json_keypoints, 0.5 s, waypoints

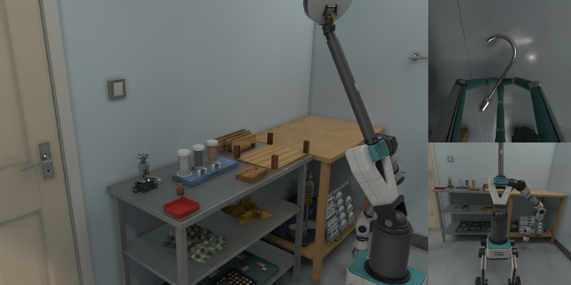R 288 -414 53, 0 0 -100, -85 53 0, 5, tips 0 -11 198, 5 6 197, -5 6 197. Base. Camera -460 1604 1506, 67 -68 -30, -72 -70 -1
{"arm": {"points": [288.1, -413.7, 173.0, 299.0, -420.8, 53.1, 277.8, -407.4, 53.0], "thumb": [0.0, -11.4, 198.5], "index": [4.8, 5.9, 196.9], "middle": [-5.2, 5.9, 197.4]}, "base": [0.0, 0.0, 0.000]}

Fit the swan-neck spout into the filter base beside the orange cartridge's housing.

{"arm": {"points": [249.2, -434.7, 285.7, 257.9, -440.3, 165.7, 240.6, -429.4, 165.7], "thumb": [0.0, -2.1, 195.3], "index": [-0.4, -0.2, 194.0], "middle": [0.0, -0.3, 194.4]}, "base": [0.0, 0.1, 0.000]}
